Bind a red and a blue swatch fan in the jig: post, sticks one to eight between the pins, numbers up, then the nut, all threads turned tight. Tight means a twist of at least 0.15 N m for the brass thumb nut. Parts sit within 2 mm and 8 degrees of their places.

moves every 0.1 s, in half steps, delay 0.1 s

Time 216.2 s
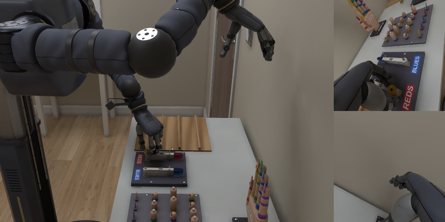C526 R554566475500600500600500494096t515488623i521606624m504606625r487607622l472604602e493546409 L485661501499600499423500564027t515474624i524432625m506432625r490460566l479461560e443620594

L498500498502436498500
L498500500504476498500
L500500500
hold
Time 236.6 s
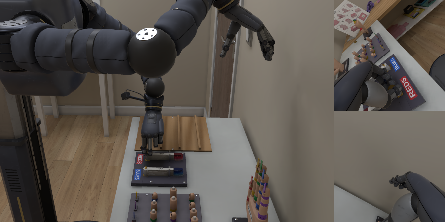C526 R554566475500600500600500494096t515488623i521606624m504606625r487607622l472604602e493546409 L485661500500600500506500600003t533459621i524439625m505443623r490459558l479460553e472598600

Lt485520503i500491501m501488502r500500503
Lt485512501i500496501m501495501r500500502
Lt493502500i500499500m500499500r500500502
Lt498497500m500501500r500500502l500500501
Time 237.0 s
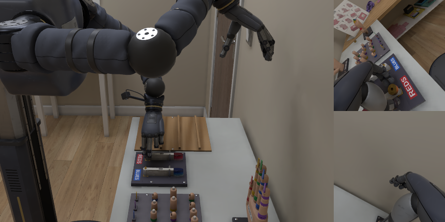C526 R554566475500600500600500494096t515488623i521606624m504606625r487607622l472604602e493546409 L485661501500600500506500600035t515479624i524430626m506429626r490460563l479461559e472598600

Lr500500502
Lm500501500r500500502
hold
Lr500500501
L500500500500498500500t500499500i500501500m500501500
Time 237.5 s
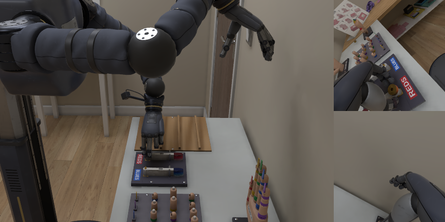C526 R554566475500600500600500494096t515488623i521606624m504606625r487607622l472604602e493546409 L485661501500600500506500600030t515476624i524430626m506431625r490460565l479461560e472598600

L498500500500468500500t500496499i500503499m500502499
L498498500500432500500t500499500i500501500m500501500
L496498500500414500500
L496498500500408500500
